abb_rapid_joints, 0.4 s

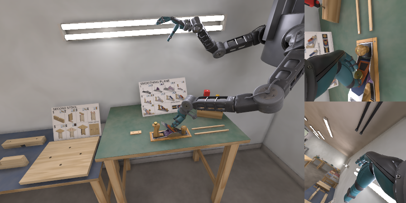R joints 67 -2 -43 78 1 -45 37, 720 127 651, 75 35 -57, 52 24 82, 96, tips 15 -12 123, 21 106 124, 4 106 125, -13 107 122. L joints 34 41 -51 73 -117 47 76, 613 320 80, 63 29 -72, 18 85 50, 33, tips 15 -23 124, 24 -71 125, 6 -71 125, -10 -40 65. Torso joints 599. Base. Camera 500 1078 680, 28 -83 -47, -95 -29 -5
T_ROB_R: MoveAbsJ [66.8,-2.2,-43.2,78.5,1.2,-45.0,37.4], vmax, fine, tool0;
T_ROB_R: g_MoveTo 96.0;
T_ROB_R: Set_thumb [15.0,-12.1,123.1];
T_ROB_R: Set_index [21.1,105.7,124.2];
T_ROB_R: Set_middle [4.0,106.4,125.3];
T_ROB_R: Set_ring [-12.5,106.7,121.6];
T_ROB_L: MoveAbsJ [33.9,41.5,-50.9,72.5,-117.4,47.2,76.2], vmax, fine, tool0;
T_ROB_L: g_MoveTo 33.1;
T_ROB_L: Set_thumb [15.4,-22.7,124.2];
T_ROB_L: Set_index [23.8,-70.7,125.3];
T_ROB_L: Set_middle [6.2,-70.9,125.3];
T_ROB_L: Set_ring [-10.0,-40.2,65.2];
Set_torso [599.0];
Set_base [0.0,0.0,0.0];

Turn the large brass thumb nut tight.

T_ROB_R: MoveAbsJ [66.8,-2.2,-43.2,78.5,1.2,-45.0,37.3], vmax, fine, tool0;
T_ROB_R: Set_thumb [14.9,-12.0,123.1];
T_ROB_R: Set_index [21.1,105.6,124.2];
T_ROB_R: Set_middle [3.9,106.3,125.3];
T_ROB_R: Set_ring [-12.6,106.7,121.6];
T_ROB_L: MoveAbsJ [12.3,37.4,-29.8,78.4,-125.9,16.3,110.0], vmax, fine, tool0;
T_ROB_L: g_MoveTo 33.3;
T_ROB_L: Set_thumb [15.5,-23.3,124.2];
T_ROB_L: Set_index [23.8,-70.5,125.3];
T_ROB_L: Set_middle [6.2,-70.2,125.2];
T_ROB_L: Set_ring [-10.0,-40.1,65.8];
